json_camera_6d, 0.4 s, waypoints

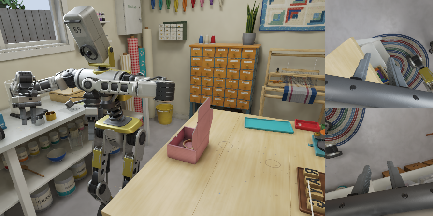R -631 66 1034, 5 100 7, -40 9 -91, 35. L -287 115 888, -2 100 8, -26 -8 96, 35. Base. Camera 624, -3 -93 -37
{"right": {"position": [-0.631, 0.066, 1.034], "rotation": [0.915, -0.020, -0.403, -0.400, 0.091, -0.912], "gripper": 0.035}, "left": {"position": [-0.287, 0.115, 0.888], "rotation": [-0.965, -0.001, -0.263, -0.262, -0.082, 0.962], "gripper": 0.035}, "base": [0.000, 0.000, 0.000]}

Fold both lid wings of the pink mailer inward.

{"right": {"position": [-0.630, 0.066, 1.034], "rotation": [0.915, -0.020, -0.403, -0.399, 0.090, -0.912], "gripper": 0.035}, "left": {"position": [-0.285, 0.115, 0.888], "rotation": [-0.965, -0.001, -0.263, -0.262, -0.082, 0.962], "gripper": 0.035}, "base": [0.000, 0.000, 0.161]}
